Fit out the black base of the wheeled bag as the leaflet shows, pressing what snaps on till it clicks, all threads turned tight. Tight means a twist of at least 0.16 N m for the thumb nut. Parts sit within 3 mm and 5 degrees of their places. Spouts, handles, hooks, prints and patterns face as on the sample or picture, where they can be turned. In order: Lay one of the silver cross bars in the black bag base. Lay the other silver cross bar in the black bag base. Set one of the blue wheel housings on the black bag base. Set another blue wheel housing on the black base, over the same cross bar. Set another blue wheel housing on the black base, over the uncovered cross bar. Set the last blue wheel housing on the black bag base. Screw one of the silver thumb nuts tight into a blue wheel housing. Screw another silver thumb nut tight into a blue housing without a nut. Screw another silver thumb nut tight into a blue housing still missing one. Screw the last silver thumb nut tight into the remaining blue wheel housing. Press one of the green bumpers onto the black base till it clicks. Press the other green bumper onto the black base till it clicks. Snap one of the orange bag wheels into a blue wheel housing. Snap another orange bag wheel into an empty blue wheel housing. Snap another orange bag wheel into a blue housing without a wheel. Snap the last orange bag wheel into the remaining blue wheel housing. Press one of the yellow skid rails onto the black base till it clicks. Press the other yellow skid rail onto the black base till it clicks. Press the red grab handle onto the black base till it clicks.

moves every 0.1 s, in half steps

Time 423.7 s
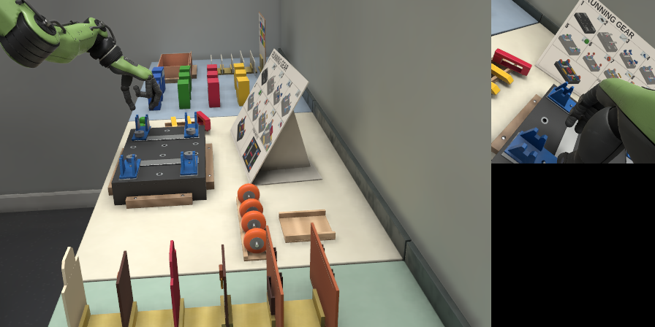C523 R431608602502600498599498513034t515522625i524571625m506572626r490540566e395549527

B526501550
B521501540
B512500522
hold
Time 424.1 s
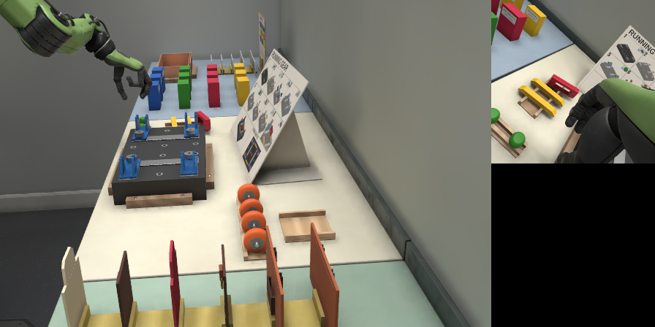C523 R420609628503600497597498525034t515522625i524571625m506572626r490540566e393549548

hold
hold
hold
hold
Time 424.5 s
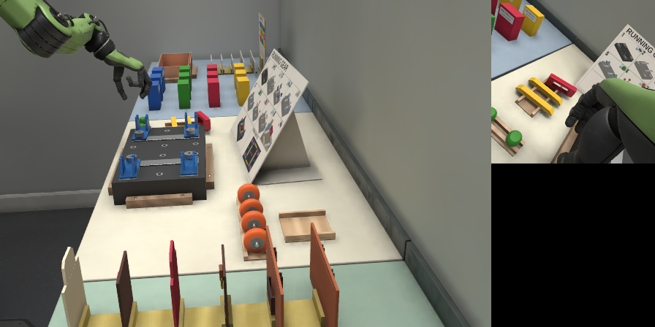C523 R421608626503600498597498525034t515522625i524571625m506572626r490540566e393549547

R500500500
hold
hold
hold
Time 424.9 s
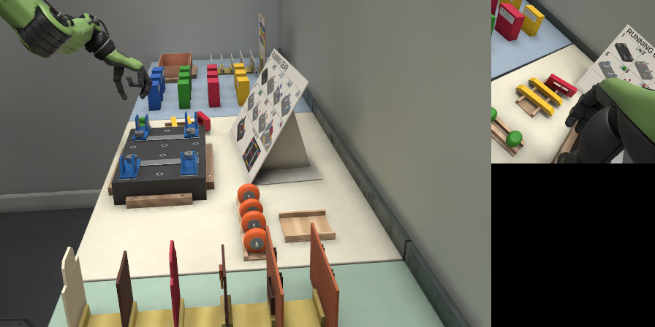C523 R421608626503600498597498525034t515522625i524571625m506572626r490540566e394549547

R500506513500494500500
R503514530499488503500
R504524551499478503500
R504534573499468503500
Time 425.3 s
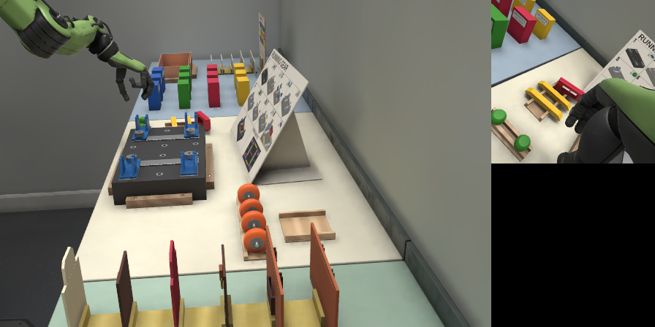C523 R421611632502600497594499533035t515522625i524571625m506572626r490540566e391551551

R502536588501460502500
R495536593502456499500
R491536588503456496500
R488536577505462496500
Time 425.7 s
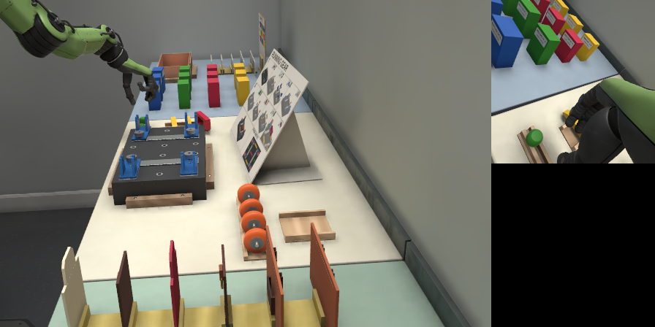C523 R421620651502600498580499560035t515522625i524571625m506572626r490540566e384553566

R492534548504476498500
R497530517502490499500
R501518502
hold
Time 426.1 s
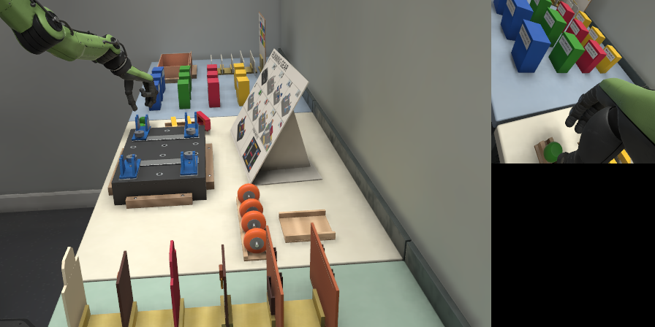C523 R419626657503600499573498569035t515522625i524571625m506572626r490540566e381553573

hold
R499500498500500500500
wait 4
R500500500
hold
hold
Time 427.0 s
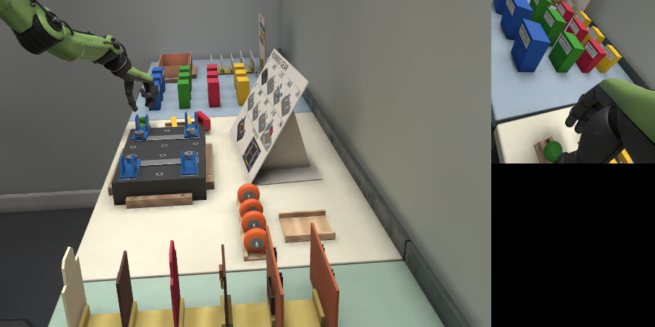C523 R420626657503600500573498569035t515522625i524571625m506572626r490540566e381553573

R498508501501502502500
R497520499502504504500
R497530499500502504500
R498534501
